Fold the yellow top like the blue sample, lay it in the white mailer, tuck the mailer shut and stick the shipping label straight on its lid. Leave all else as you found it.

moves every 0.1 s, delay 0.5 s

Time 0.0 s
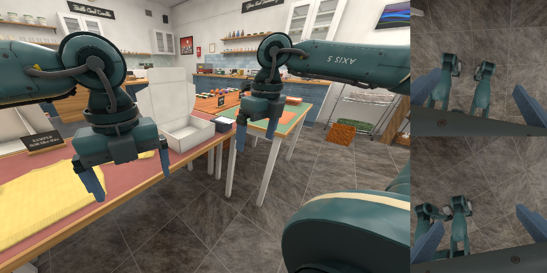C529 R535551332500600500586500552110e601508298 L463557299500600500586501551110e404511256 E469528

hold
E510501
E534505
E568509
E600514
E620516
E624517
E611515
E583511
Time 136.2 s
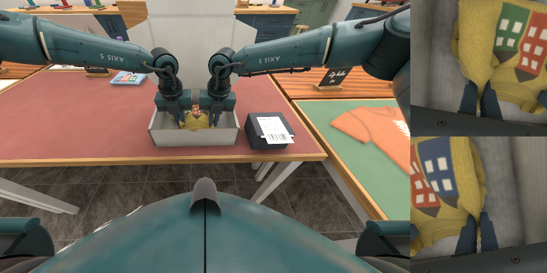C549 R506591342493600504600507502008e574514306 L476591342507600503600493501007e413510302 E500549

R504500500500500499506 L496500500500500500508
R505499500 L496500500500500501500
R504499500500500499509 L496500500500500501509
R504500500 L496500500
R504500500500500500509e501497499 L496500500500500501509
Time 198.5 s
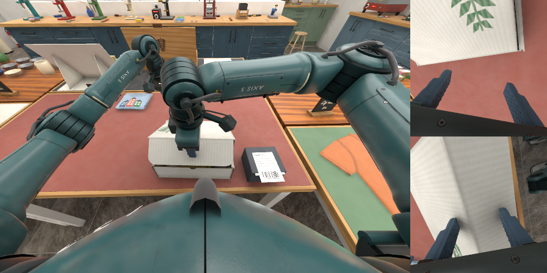C549 R490581312501597524498524403062e564529311 L474586367529596504414524545081e420559306 E500549

L516508503492488506500
L516507502493489506500
L514506501495490506500
L510505501496492505500
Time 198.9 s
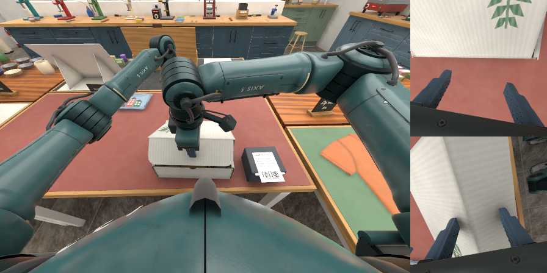C549 R490581312501597524498524403062e564529311 L481589369521598496406521526081e431555310 E500549

L507504501498495504500
L505503500499497502500
hold
hold
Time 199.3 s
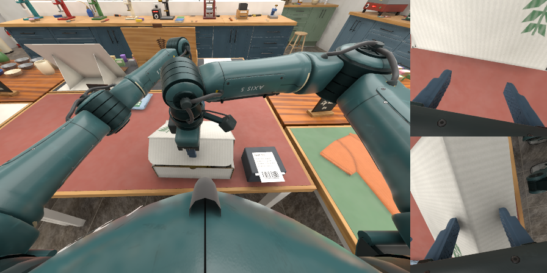C549 R490581312501597524498524403062e564529311 L487592370513598489401514507081e444550311 E500549

L500500500500500500500
hold
L500501500
L500503500
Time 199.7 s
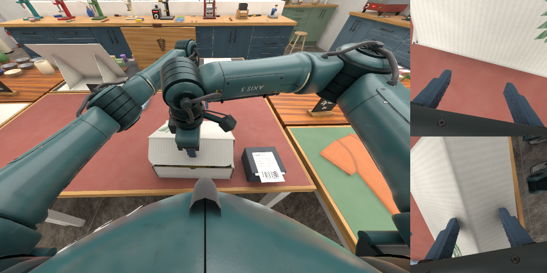C549 R490581312501597524498524403062e564529311 L490593370510599487401511502081e449548311 E500549

L500506500
L500506500
L500506500
L500506499501500500500
L499506499
L499506500
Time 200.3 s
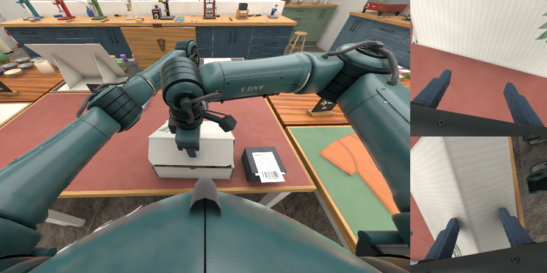C549 R490581312501597524498524403062e564529311 L490594370510599487401511502081e449548311 E500549

L500506500
L501506499
L500505499
L500505499501500500500
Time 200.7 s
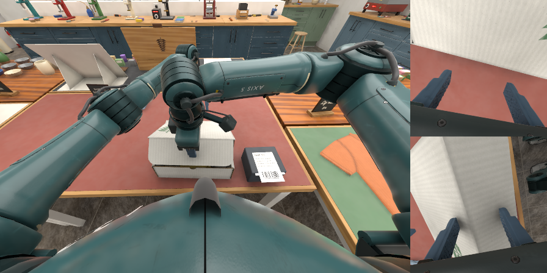C549 R490581312501597524498524403062e564529311 L489597370510599488401511502081e448550311 E500549

L500506499
L500506500
L500506500
L500506499
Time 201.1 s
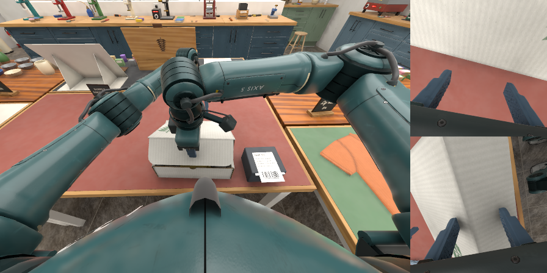C549 R490581312501597524498524403062e564529311 L489599370510599488401511502081e448552311 E500549

L499506499
L500505500
L500505500
L500506499
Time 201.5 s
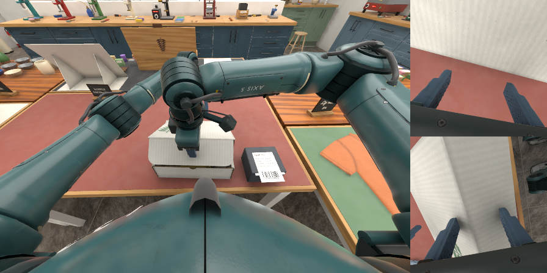C549 R490581312501597524498524403062e564529311 L490602369510599489401511502081e447554311 E500549

L500506499
L500505499
L500505500
L500506500
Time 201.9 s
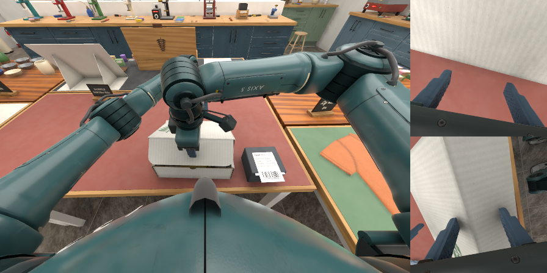C549 R490581312501597524498524403062e564529311 L489604369510599489401511502081e447555310 E500549

L501506499
L500506499
L500506499
L500506500
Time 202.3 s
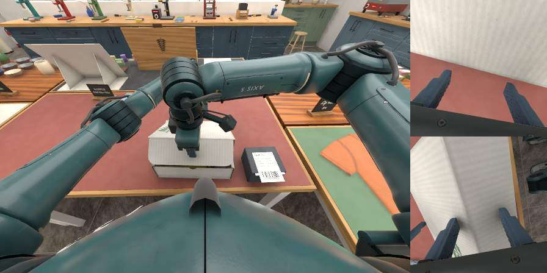C549 R490581312501597524498524403062e564529311 L489606369510599489401511502081e446556310 E500549

L500506500
L500506499
L500506499
L500504500
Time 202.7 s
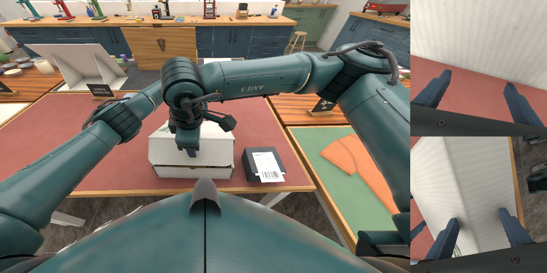C549 R490581312501597524498524403062e564529311 L489609368510599489401511502081e446557310 E500549

L500502500
hold
hold
R500501501
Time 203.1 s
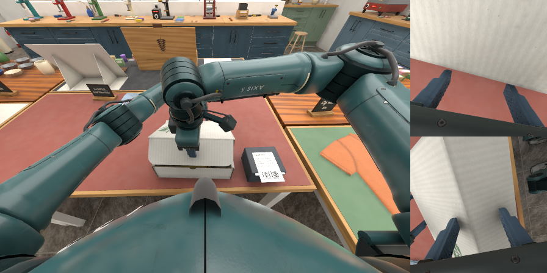C549 R490581312501597524498524403062e564529311 L489612368510599489401511502081e446559309 E500549

R500502503
R500503505
R500504506
R500504506
R500504506
R500504507
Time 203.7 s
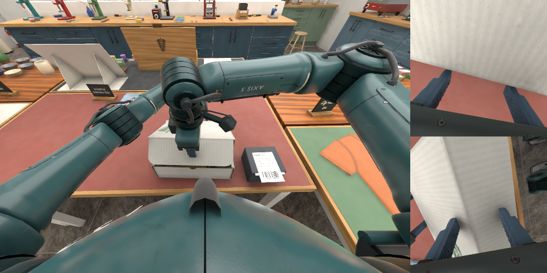C549 R490581312501597523498524403062e564529311 L489612368510599489401511502081e446559309 E500549

R500504507
R501504507
R501504507501500501497
R500504506
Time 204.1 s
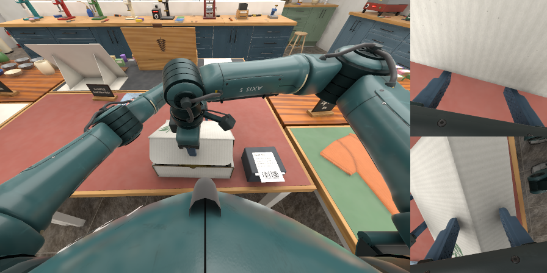C549 R490582314501597523498523403062e564530311 L489612368510599489401511502081e446559309 E500549

R500504505
R500503505
R500502505
hold
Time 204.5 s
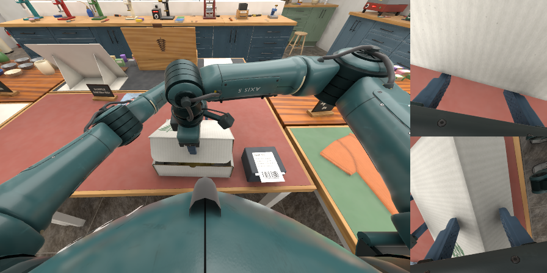C549 R490584317501597523498523403062e565531311 L489612368510599489401511502081e446559309 E500549

hold
hold
hold
hold
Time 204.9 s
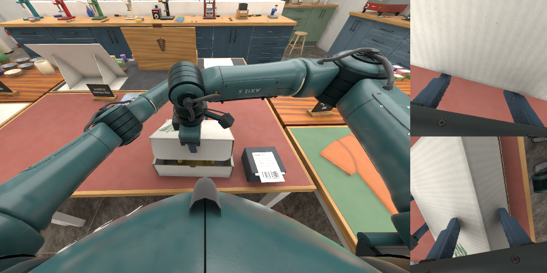C549 R490585318500597523498523403060e566531311 L489612368510599489401511502081e446559309 E500549

hold
R500501501
R500502502502500500500
R500504502503500499500
R500506502503500499500
R500506502504500500500
R500506502504500500500
R500507501504500500500
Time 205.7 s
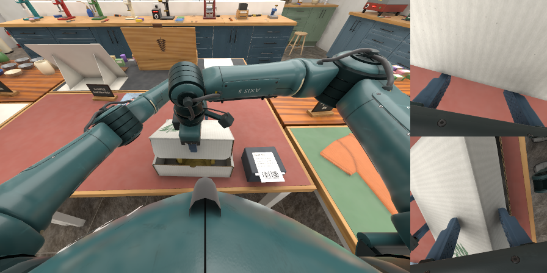C549 R490585319500597524498524403060e566531311 L489612368510599489401511502081e446559309 E500549

R499507501504500499500
R500506500504501500500
R500506500504501500500
R500506500504500500500
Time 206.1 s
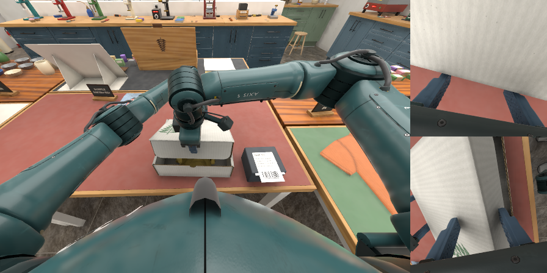C549 R490587319500596528498528404060e565532311 L489612368510599489401511502081e446559309 E500549

R500506500504500500500
R500506499504500500500
R500506499504500500500
R500506499504500499500
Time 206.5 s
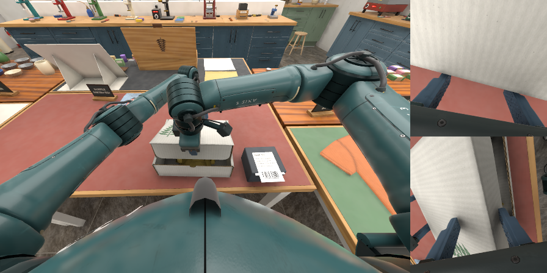C549 R490589319501595532498532405060e564532311 L489612368510599489401511502081e446559309 E500549

R500506499504500499500
R500506500504500500500
R500506500503500500500
R500505500503500500500
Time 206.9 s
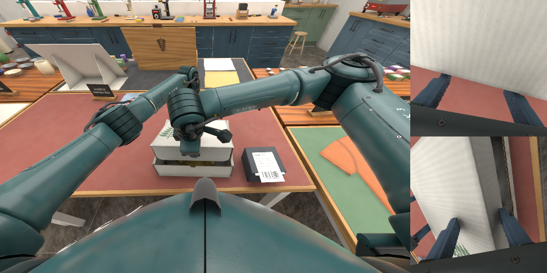C549 R490592318501593537498537407060e564533311 L489612368510599489401511502081e446559309 E500549

R500506500504500500500
R500506499504500500500
R500506500503500500500
R500506500503500499500
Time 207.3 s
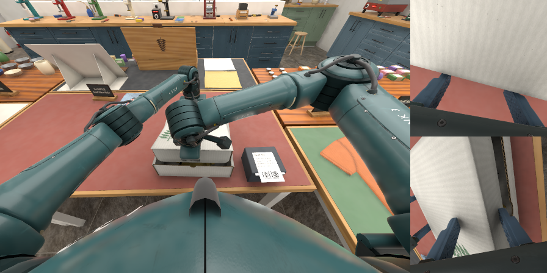C549 R490594317501591541498541409060e562534311 L489612368510599489401511502081e446559309 E500549

R500506500503500499500
R501505500503500500500
R501503500
hold
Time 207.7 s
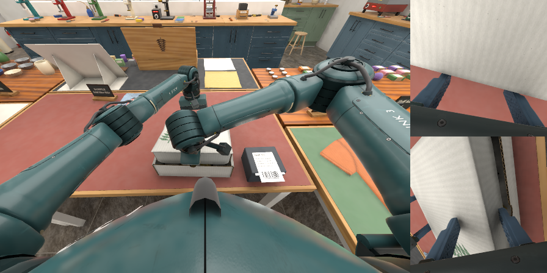C549 R490596317501589546498546411060e561535312 L489612368510599489401511502081e446559309 E500549

hold
R500501501
hold
hold
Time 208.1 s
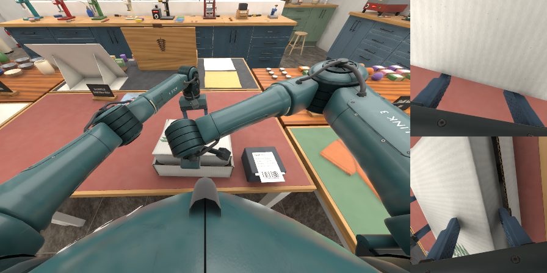C549 R490598316501587549498549413060e560535312 L489612368510599489401511502081e446559309 E500549

R500501500498500500500
R500500499496500500500
R500499498494500500500
R500499497492500500506
R500499495489501500500
R500499494488501500500
R499499495488500501500
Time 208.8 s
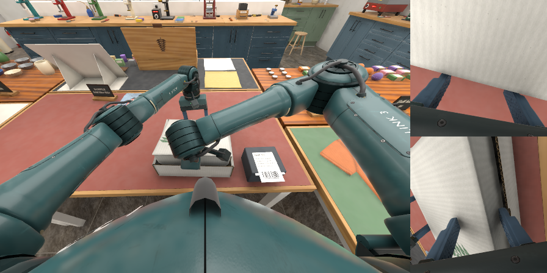C549 R490598316501588547498547412061e561535312 L489612368510599489401511502081e446559309 E500549

R500500495488500501505
R500500495488500500500
R500500495488500500503
R499501495488500501500
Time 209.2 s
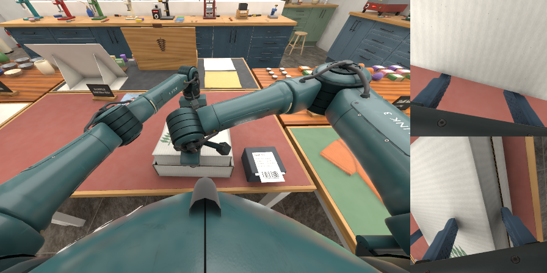C549 R490597314502594534497534406067e563536311 L489612368510599489401511502081e446559309 E500549

R500501495487500501500
R500501494488500500500
R500502494490500500500
R499504495493500500500
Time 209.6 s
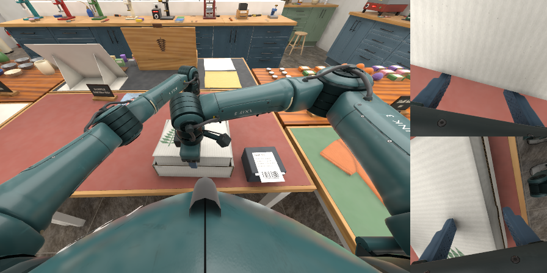C549 R490597313501599517497517401076e564538311 L489612368510599489401511502081e446559309 E500549

R500505497
R500506497498500500500
R500506497
R500506498499500500500
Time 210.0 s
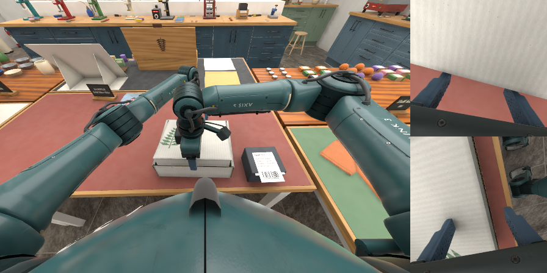C549 R490598310500600500497500400076e565541311 L489612368510599489401511502081e446559309 E500549

R500506498
R500506499499500500500
R500506499
R500507499
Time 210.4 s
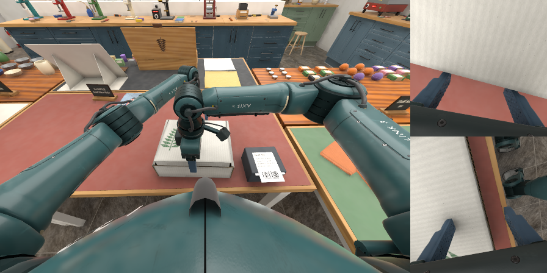C549 R490600309500600496497496400076e565543311 L489612368510599489401511502081e446559309 E500549

R500507499
R500507499
R500507499
R500507499500500500503
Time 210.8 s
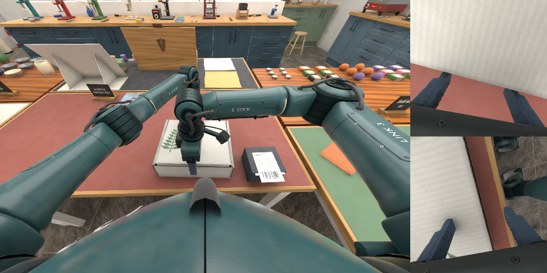C549 R490602309500600495497495400076e565544311 L489612368510599489401511502081e446559309 E500549

R500505500
R500506501
hold
R500500501499500500500
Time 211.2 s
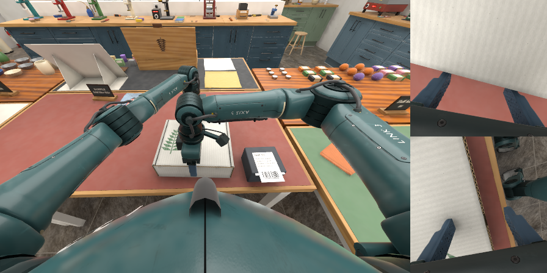C549 R490605308500600496497496400076e565546311 L489612368510599489401511502081e446559309 E500549

hold
hold
hold
hold
hold
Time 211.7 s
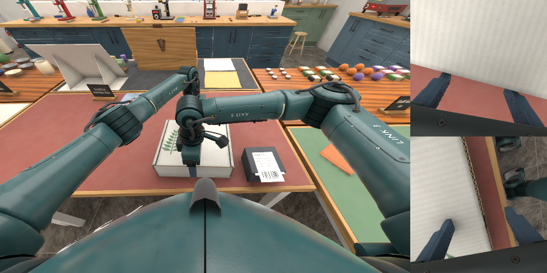C549 R489605308500600497497497400078e565546311 L489612368510599489401511502081e446559310 E500549

R500499500 L500496501501500500500
R500498500 L500490503502500500495
R500495500 L500484504503500501500
R501493500500500500495 L501480506504500501500
R501491500501499500500 L501475509506500502495
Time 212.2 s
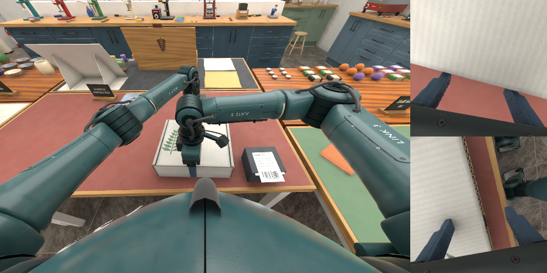C549 R490605308500600496497496400079e565546311 L489612368510599489401511502081e446559309 E500549

R501490499 L502472513509499502500
R501489499501500500500 L503472514511499502495
R501489499 L504475515511499502500
R501489499 L506478515512500502495
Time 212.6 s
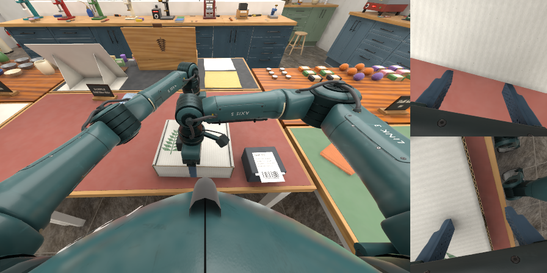C549 R490603308500600496497496400079e565545311 L490607369510599492401510502076e445556310 E500549

R502490499501500500495 L507481514512500503500
R503490499 L506484515512499503495
R503490499501499500495 L507487514512499502500
R503490499 L508490514512499502495
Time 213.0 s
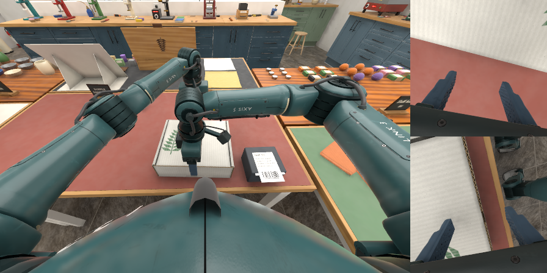C549 R490599308500600498497498400076e566542311 L491595375507600506400507503066e444551311 E500549

R503490498500500500495 L508492514511499502500
R503491498 L507494512510500502495
R503493499500500500495 L506497509509500502500
R502495499 L504498507507500501495
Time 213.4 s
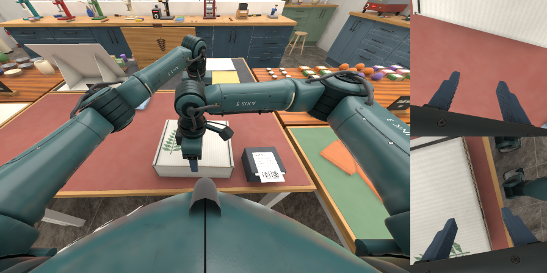C549 R491594307500600499498499400065e567540311 L493587381503597524400503503056e445548312 E500549

R501497499500500500495 L503500505504500500500
R500498500 L501500503502500500495
R500499500500500500495
R500500500 L500500500
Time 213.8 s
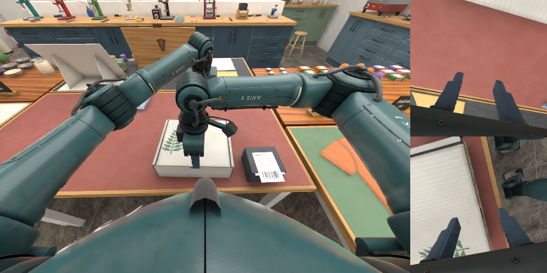C549 R492590307500600499498499400055e568538311 L497584387500592539400499502046e446547312 E500549

R500501500500500500495
hold
R500500500500500500495
hold
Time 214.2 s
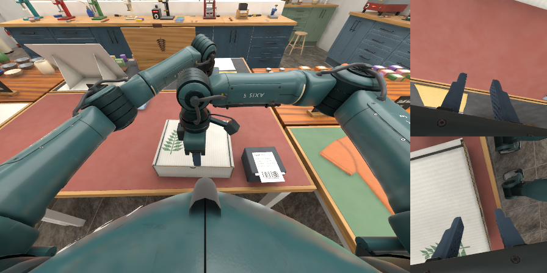C549 R493589307500600499498499400045e569537311 L498584388500590544400499502036e446548312 E500549

hold
B494500500
B480500500
B465499500
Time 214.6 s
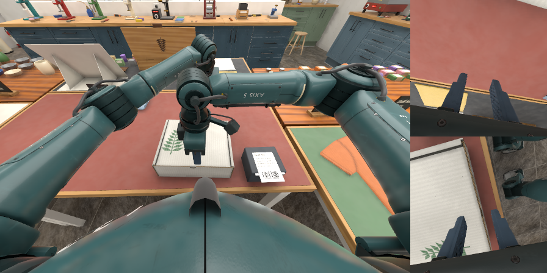C549 R493589307500600499498499400035e569537311 L498584388500590544400499502036e446548312 E500549

B452499499
B445499499
B443499500
B448499500
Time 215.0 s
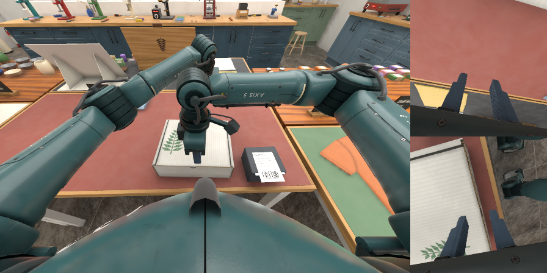C549 R493589306500600499498499400034e569537308 L498585388500590543400499502036e446548309 E500549

B456499500
B469499499
B485499500
hold
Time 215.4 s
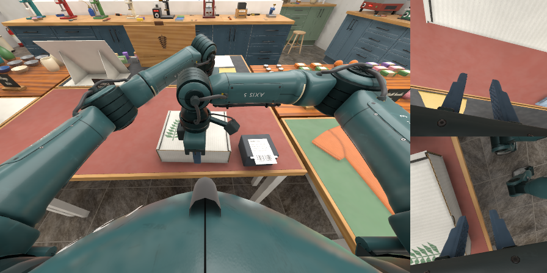C549 R493589307500600499498499400034e569537308 L498584388500590544400499502036e446548309 E500549

hold
hold
hold
hold
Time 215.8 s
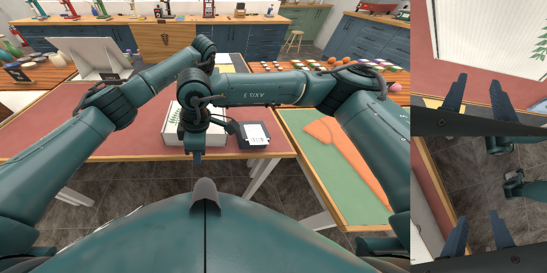C549 R493589307500600500498500400034e569537311 L498584388500590544400499502036e446548312 E500549

hold
hold
R499500499
R497501498499500502500
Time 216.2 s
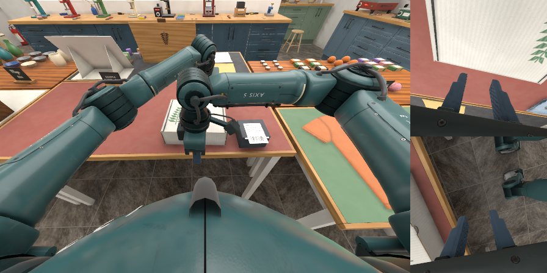C549 R493589307500600499498499400034e569537311 L498584388500590544400499502036e446548312 E500549

R494503496497500504500
R490504493495500507500
R486504489494501509500
R483504486493502512500
R479503485491502514500e505525497
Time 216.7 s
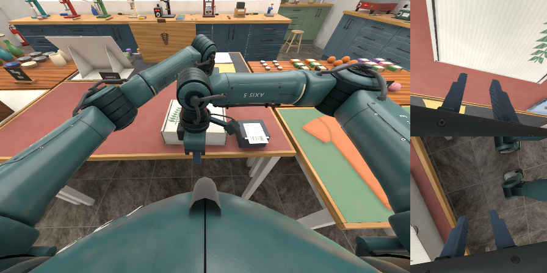C549 R492589306500600499498499400034e568537311 L498584388500590544400499502036e446548312 E500549

R476502484489502516500
R473500482488504519500
R472497482486505521500
R472493483485507522500e508538488
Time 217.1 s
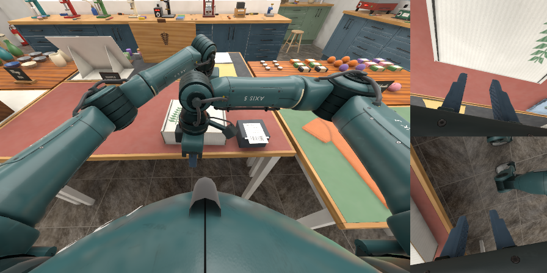C549 R487591303488599492498491400034e570543310 L498584388500590544400499502036e446548312 E500549

R472488486484509523500e508540485
R473484489484510525500e509540482
R476481495483512526500e511541478
R481478501482514526500e511541474
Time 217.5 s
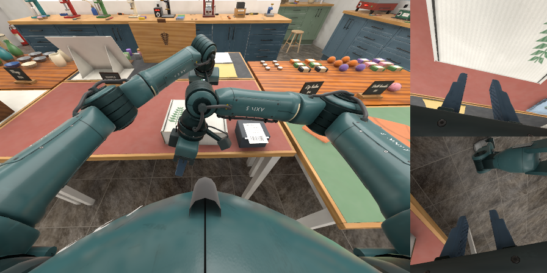C549 R477591295463590477497474403034e572556308 L498584388500590544400499502036e446548312 E500549

R485476508482516526500e511541470
R491477515482519526500e511539467
R498479522482521525500e512537463
R507482529482522524500e511534459
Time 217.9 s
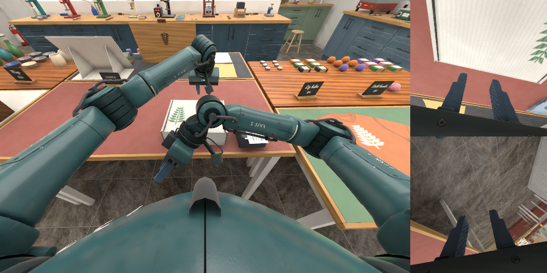C549 R465586290431564466499451413034e576573300 L498584388500590544400499502036e446548312 E500549

R515486534482524522500e511531456
R523493538482526520500
R530500539483527519500
R538507539484528517500
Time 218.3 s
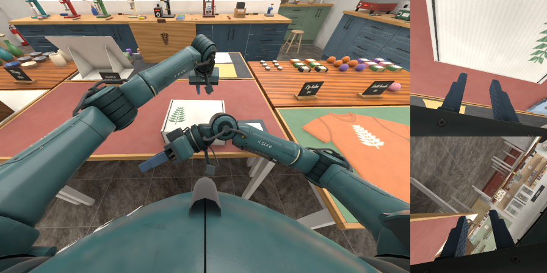C549 R460575294406523475501429429034e581589286 L498584388500590544400499502036e446548312 E500549

R545513537484528515500
R550519534485528513500
R554525529486528511500
R557528523487528509500e506506451
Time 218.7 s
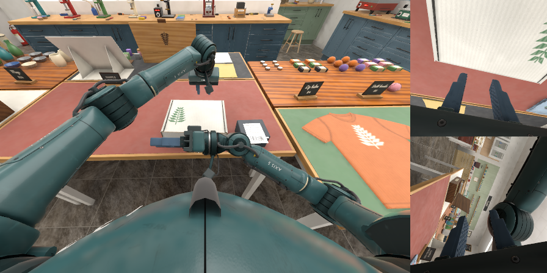C549 R468571309401489510504414449034e586601267 L498584388500590544400499502036e446548312 E500549

R559529517488527507500e508500456
R560531511489526505500e509497459
R558530505490524503500e508495461
R555529500491522502500e507493465
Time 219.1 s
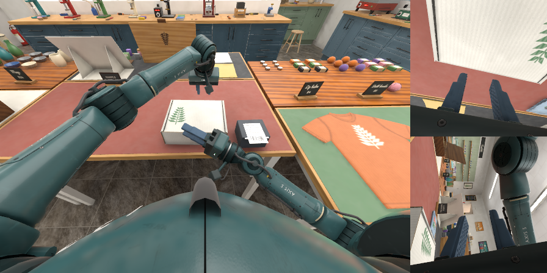C549 R488577325418477553506405468034e590606246 L498584388500590544400499502036e446548312 E500549

R552527497492521501500e506491468
R548524494493519500500e505491472
R544521491494517500500e504491475
R538517490495515499500e504492479
